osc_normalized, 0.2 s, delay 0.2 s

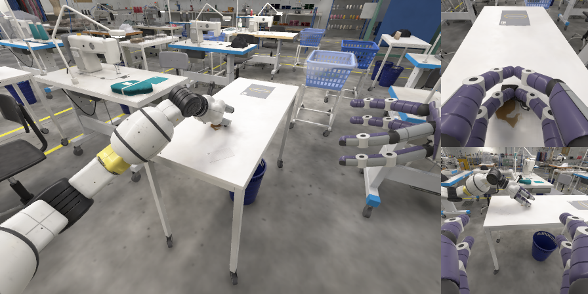R 695 -317 974, 44 85 -30, 89 -45 4, 202, tips 29 -117 235, 29 116 235, -29 116 235, -29 -116 235. L 1058 88 810, 78 -33 -54, -39 -92 0, 0, tips 29 8 235, 29 -10 236, -29 -11 236, -29 14 235. Camera 172 8 1265, 80 9 -59, 10 -99 0

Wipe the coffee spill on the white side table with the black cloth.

[0.001, 0.001, 0.000, 0.000, 0.000, 0.001, -1.00, 0.000, 0.000, 0.000, 0.000, 0.000, 0.000, 0.000, 0.000, 0.000, 0.000, 0.000, 0.000, -0.112, 0.119, 0.005, 0.001, 0.009, 0.002, 1.00, 0.000, 0.000, 0.000, 0.000, 0.000, 0.000, 0.000, 0.000, 0.000, 0.000, 0.000, 0.000]
